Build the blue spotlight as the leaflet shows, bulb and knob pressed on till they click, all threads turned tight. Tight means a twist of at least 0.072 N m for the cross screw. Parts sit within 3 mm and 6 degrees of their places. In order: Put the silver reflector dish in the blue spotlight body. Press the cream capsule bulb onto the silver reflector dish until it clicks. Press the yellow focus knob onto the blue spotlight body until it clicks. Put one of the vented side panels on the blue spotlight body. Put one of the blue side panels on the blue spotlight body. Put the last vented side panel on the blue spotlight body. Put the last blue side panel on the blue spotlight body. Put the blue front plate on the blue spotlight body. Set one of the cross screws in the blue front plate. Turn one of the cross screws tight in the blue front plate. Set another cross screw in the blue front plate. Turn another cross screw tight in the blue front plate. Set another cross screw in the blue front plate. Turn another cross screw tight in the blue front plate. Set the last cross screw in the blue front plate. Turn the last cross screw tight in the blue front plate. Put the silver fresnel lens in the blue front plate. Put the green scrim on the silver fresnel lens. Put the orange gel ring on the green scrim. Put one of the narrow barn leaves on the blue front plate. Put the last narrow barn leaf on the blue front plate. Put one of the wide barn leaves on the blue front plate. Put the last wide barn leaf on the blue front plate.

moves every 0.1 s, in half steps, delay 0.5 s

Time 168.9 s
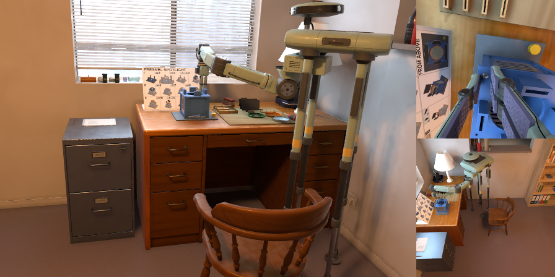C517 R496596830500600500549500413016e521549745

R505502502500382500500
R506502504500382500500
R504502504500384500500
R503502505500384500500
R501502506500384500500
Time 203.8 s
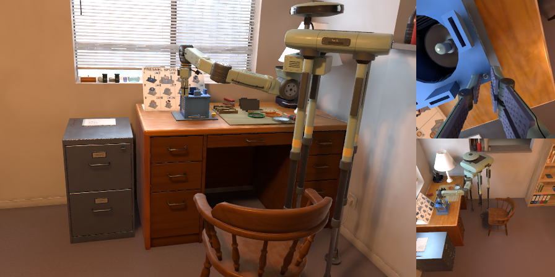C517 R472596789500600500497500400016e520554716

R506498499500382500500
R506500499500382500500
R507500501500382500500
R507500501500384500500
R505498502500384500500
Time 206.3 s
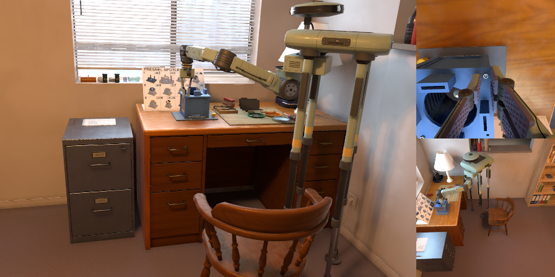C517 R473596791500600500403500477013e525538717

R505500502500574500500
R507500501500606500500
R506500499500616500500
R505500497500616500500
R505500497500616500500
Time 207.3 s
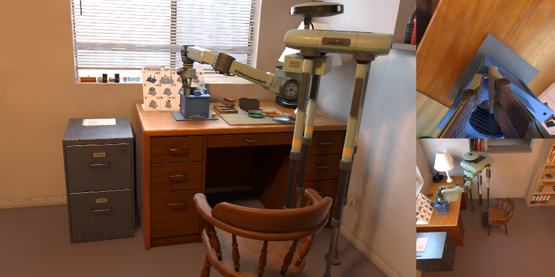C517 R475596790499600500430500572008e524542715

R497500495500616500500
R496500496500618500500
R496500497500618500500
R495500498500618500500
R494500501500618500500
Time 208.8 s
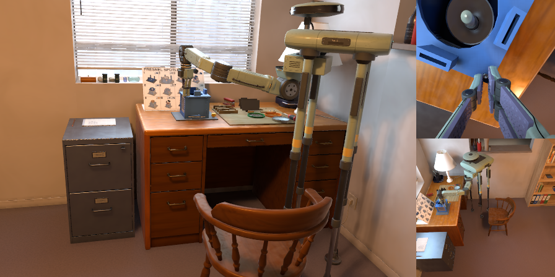C517 R472596788500600500555500417008e521552714

R504500504500592500500
R504500503500542500500
R501500502
hold
hold
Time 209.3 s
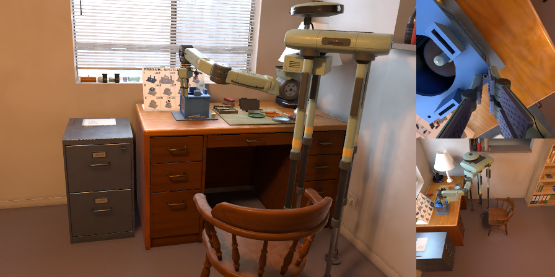C517 R472596790500600500449500414008e520555716

R500500500500500500510
R500500500500500500508
hold
hold
R499500498500474500500
R498498496500426500500
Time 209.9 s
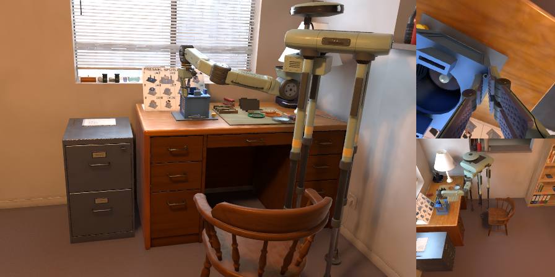C517 R472596790500600499426500433008e520555717

R497498495500394500500
R496500493500382500500
R499500494500382500500
R501500493501382502500
R502500495501380502500
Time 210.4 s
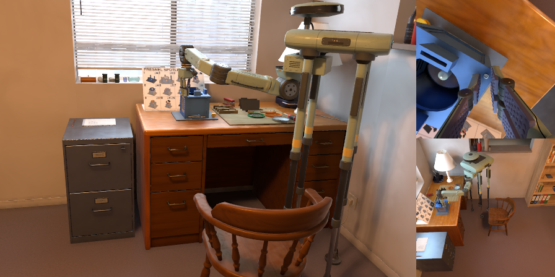C517 R472596790500600499431500427016e520555717

R504500494500384500500
R504500496500382500500
R505500497500384500500
R505500497502384499500
R506500499502382499500
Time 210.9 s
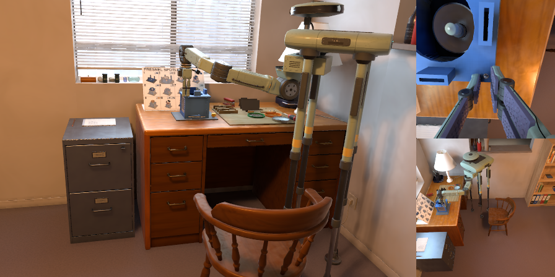C517 R472596789500600500540500408016e521553715

R507500501500382500500
R507500501500384500500
R505498502500384500500
R504498504500380500500
R504500507500384500500
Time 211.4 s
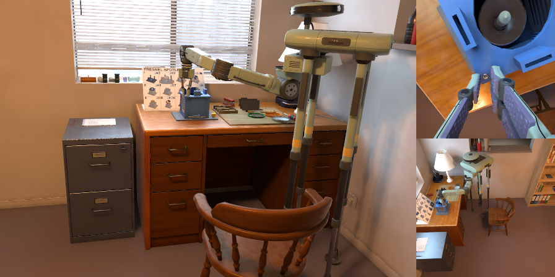C517 R473596788500600500600500496016e522549713

R504500507500382500500
R501500506500382500500
R499500507500382500500
R498500505500382500500e499498507
R496500504500382500500e496510504
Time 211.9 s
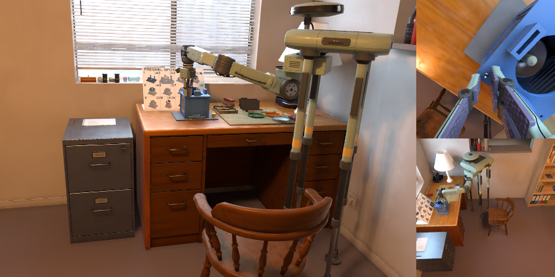C517 R475596788500600500548500587016e524544713

R496500504500382500500
R496500504500384500500
R495500503500382500500
R494502501500384500500
R493500499500408500500
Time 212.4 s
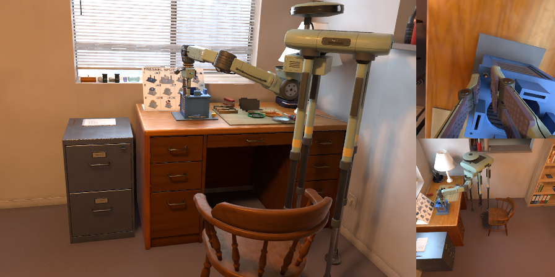C517 R475596790500600500443500582016e525540715

R497500499500456500500
R500500500500488500484
hold
hold
hold
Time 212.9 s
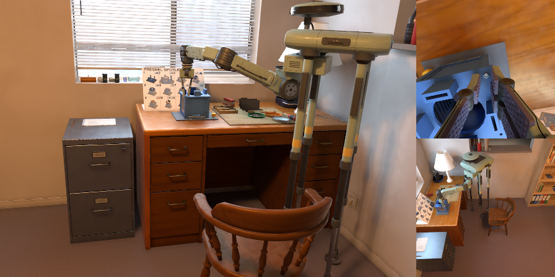C517 R473596791500600500401500488016e526536717

hold
hold
R503500501500528500500
R504500500500574500500
R506500499500606500500
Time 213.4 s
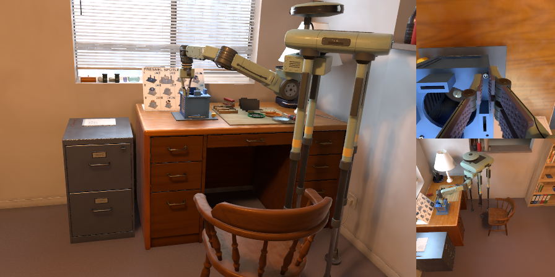C517 R473596791500600500403500477008e526535718

R508500498500618500500
R505500497500616500500
R504500496502614499500
R504500496502616499500
R504500494500620500500
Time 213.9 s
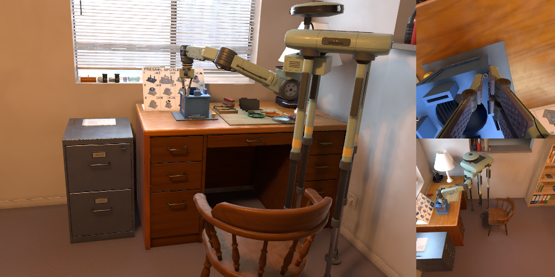C517 R474596791500600500401500513008e526537717

R502500495500618500500
R499500494500618500500
R497500495500618500500
R497500495500618500500
R496500496500620500500
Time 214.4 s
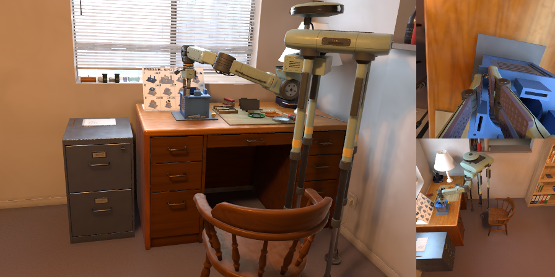C517 R475596790500600500467500595008e524542714

R495500498500616500500
R495500498500616500500
R494500501500620500500
R494500501500620500500
R495500503500616500500
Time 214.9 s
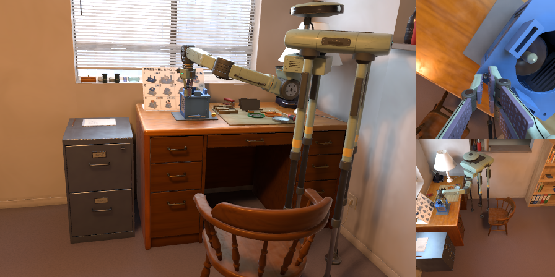C517 R475596788500600500571500570008e523547712

R496500504500618500500
R496500506500616500500
R496500506500620500500
R499500507500616500500e501492506
R499500507500618500500
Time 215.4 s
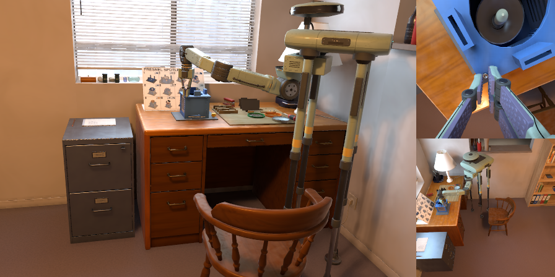C517 R473596787500600500595500468008e522551713

R502500508500618500500
R504500507502618499500
R504498507502618499500
R504498504500590500500
R504498503500544500500
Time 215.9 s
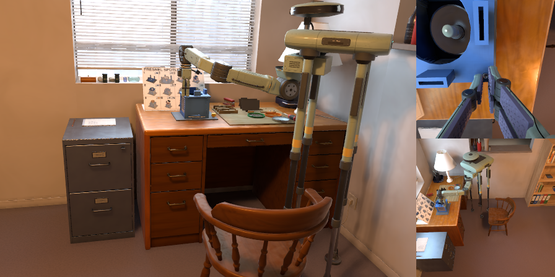C517 R472596789500600499514500401008e521553715

hold
hold
R500498500500500500510
R500498500500500500508
hold
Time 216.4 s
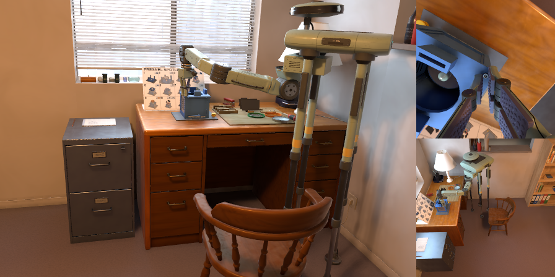C517 R472596790500600500427500432008e520554716

R500502500
R500502500500492500500
R499500498500452500500
R497498495500408500500
R496498493500388500500
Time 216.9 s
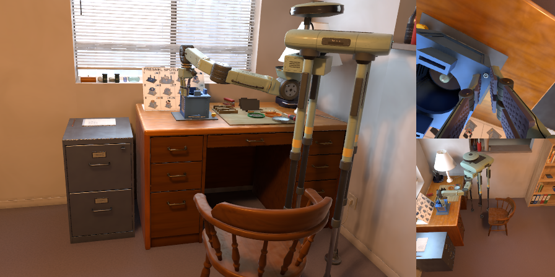C517 R472596790500600500425500433016e520554716

R496498493500384500500
R499500494500384500500
R501500493500384500500
R504500494500384500500
R504500496500386500500
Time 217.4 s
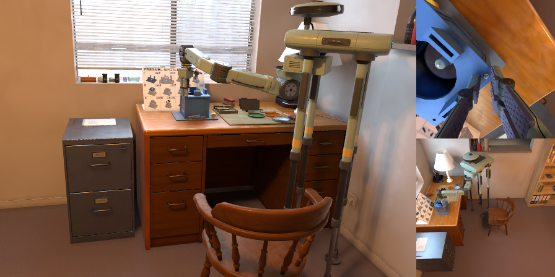C517 R472596790500600500463500407016e521554716

R504500496500386500500
R505500497501384502500
R506500499501384502500
R506500499500386500500
R506500499502386499500
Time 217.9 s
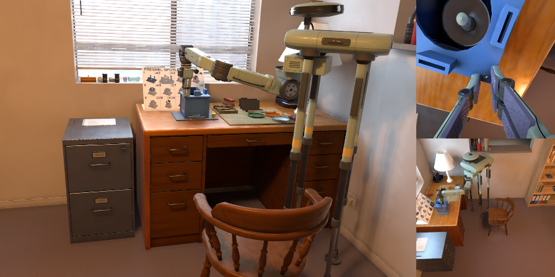C517 R472596788500600499565500424016e522550715

R505500502502386499500
R505498502500386500500
R505498506500384500500
R503500505500386500500
R501500506500386500500
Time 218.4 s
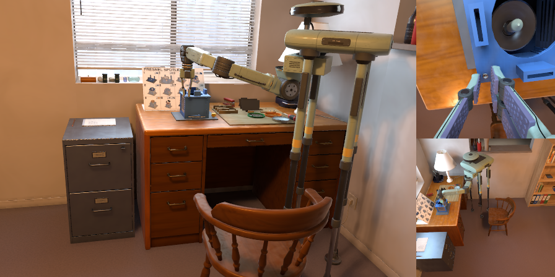C517 R474596788500600500597500523016e523546713

R501502506500386500500e498500505
R501502506500396500500
R499502503500432500500
R498500501500478500484
R500500500
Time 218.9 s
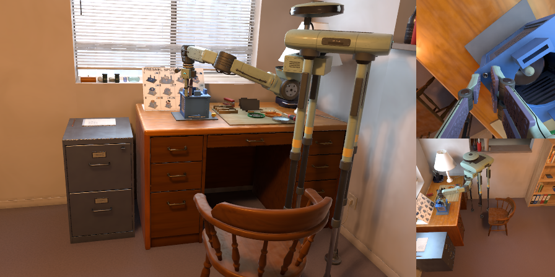C517 R475596789500600500525500597016e525541713

R500500500500500500500
hold
hold
hold
R500500500500508500500
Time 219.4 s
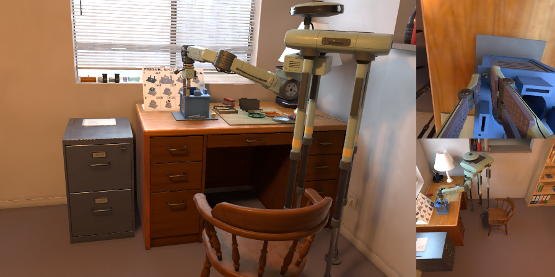C517 R475596790500600500465500594013e525540715

R501500497500548500500
R500500496500592500500
R499500494500612500500
R497500495500616500500
R497500495500614500500
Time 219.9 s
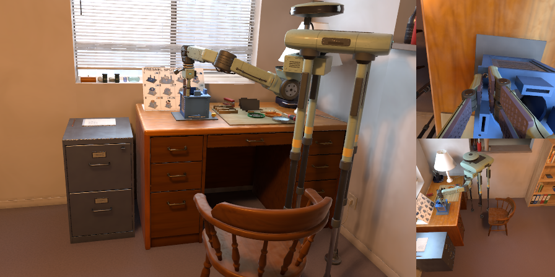C517 R475596790500600500465500594008e525540715

R496500496500614500500
R495500498500614500500
R495500498500614500500
R494500501502614499500
R494500501500614500500
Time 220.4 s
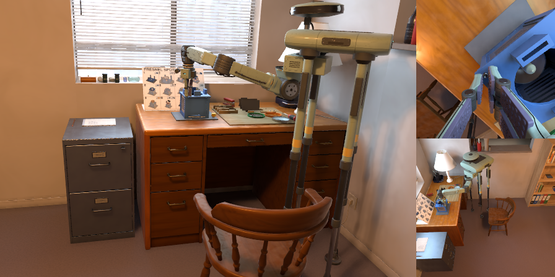C517 R475596788500600500542500591008e524544713

R495500503500616500500
R496500504500614500500
R496500504500616500500
R496500504500610500500
R498500505500594500500
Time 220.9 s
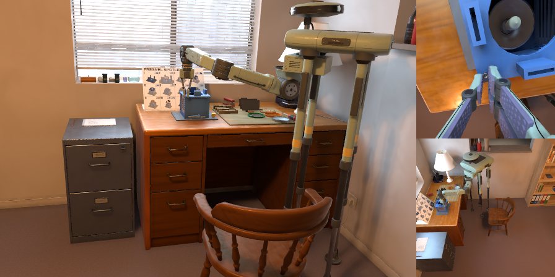C517 R473596787500600500600500495008e522549713

R498500505500576500500
R499500503500552500500
R499500503500532500500
R499500503500522500500
R498500501500516500500
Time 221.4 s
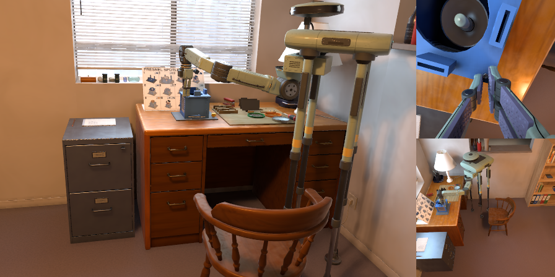C517 R472596788500600500546500411008e521552714

hold
hold
R500498500501500502510
R500498500501500502508
hold
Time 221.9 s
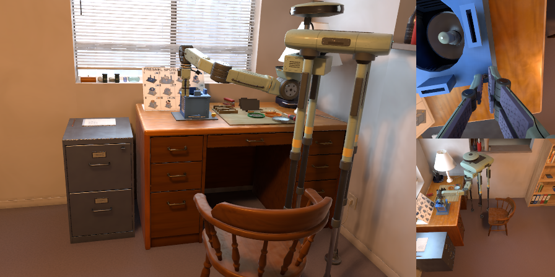C517 R472596789500600499510499400008e521553716

R500500500
R500502500500494500500
R499500498500462500500
R500498496502428499500
R502498495502414499500
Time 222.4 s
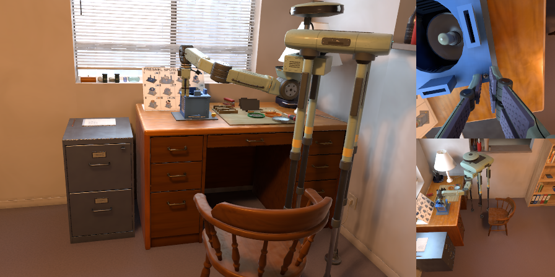C517 R472596789500600500506500400015e521553715

R504500496500412500500
R505502497500412500500
R504502498500418500500
R501502497499450498500
R500500500499482498484
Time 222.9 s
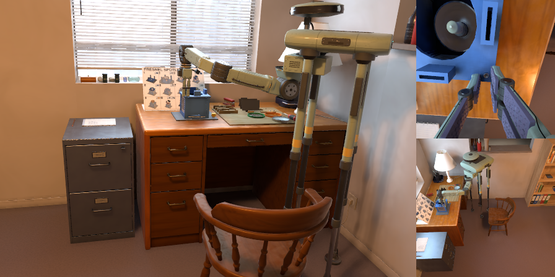C517 R472596789500600500534500406016e521552715

R500500500500498500500
hold
hold
hold
hold
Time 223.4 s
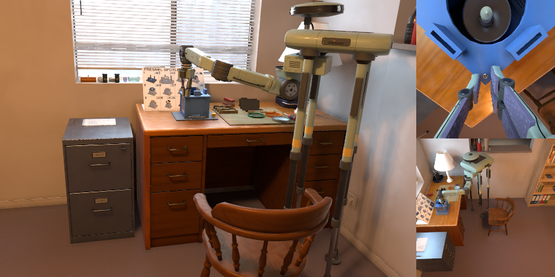C517 R473596788500600500588500453016e522550714

R500500500500506500500
R498500501500534500500
R496500502500564500500
R497500504500576500500
R497500504500578500500
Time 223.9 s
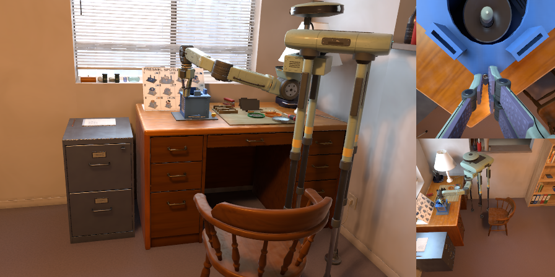C517 R473596788500600500588500453008e522550713

R498500505500574500500
R500500504500566500500
R499500503500550500500
R499500503500534500500
R498500501500522500500
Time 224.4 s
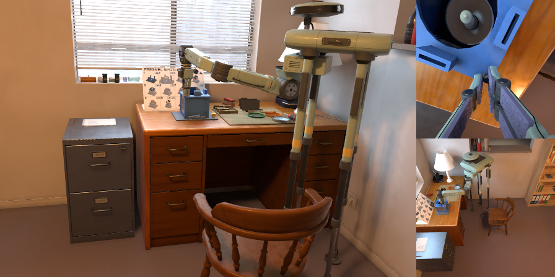C517 R472596788500600500557500418008e521552714

R498500501501514502500
R498500501501508502500
hold
hold
R500500500500500500510
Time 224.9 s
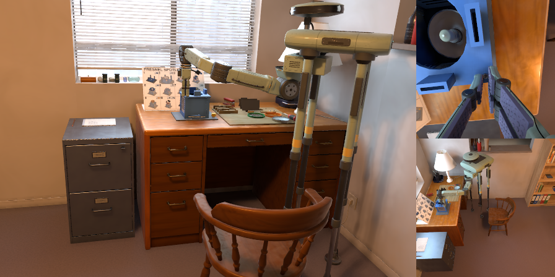C517 R472596789500600499513499401008e521553715

R500500500500500500508
hold
hold
R500500500500492500500
R499500498500462500500
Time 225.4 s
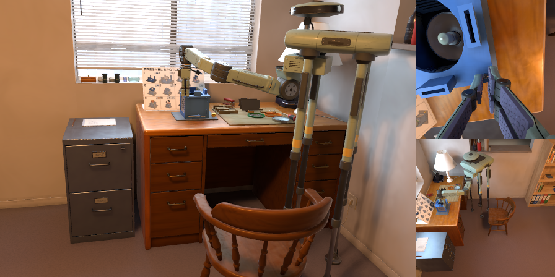C517 R472596789500600500507500400008e521553715

R500498496500430500500
R502498495500416500500
R503500496500414500500e503500492
R503502496500412500500
R504502498500418500500
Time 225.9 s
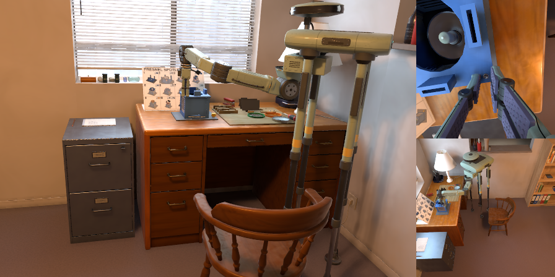C517 R472596789500600500514500401016e521553715

R504500498500450500500
R502500499500484500484
hold
hold
hold
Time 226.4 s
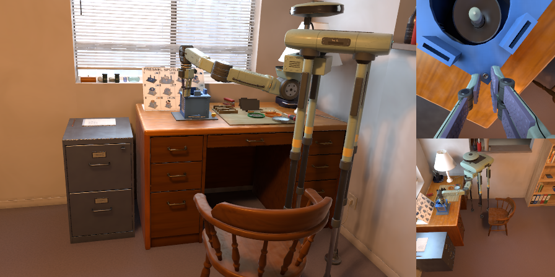C517 R473596788500600500580500440016e521552714

R500500500
hold
R500500500500506500500
R498500501500534500500
R496500502500564500500
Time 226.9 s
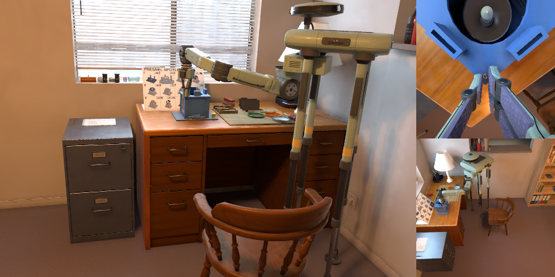C517 R473596788500600500588500453008e522551714

R497500504500576500500
R497500504500578500500
R498500505500574500500
R500500504500566500500
R499500503500550500500
